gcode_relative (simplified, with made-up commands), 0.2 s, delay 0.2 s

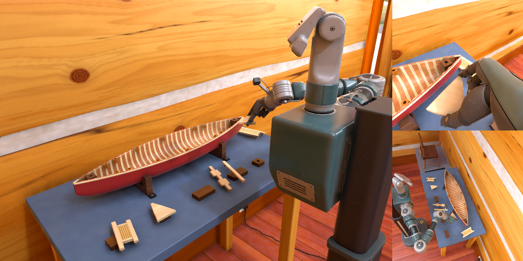R 486 -271 164, 44 34 -83, 61 -79 0, 56, tips 15 -1 125, 15 96 127, 6 45 63, -10 42 56, -22 41 51. Base. Camera -299 711 650, 69 -60 -40, -66 -75 -3

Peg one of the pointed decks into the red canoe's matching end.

G91 G1 X17.4 Y-10.2 Z9.5 A0.1 B-0.1 C-7.7 S40.8
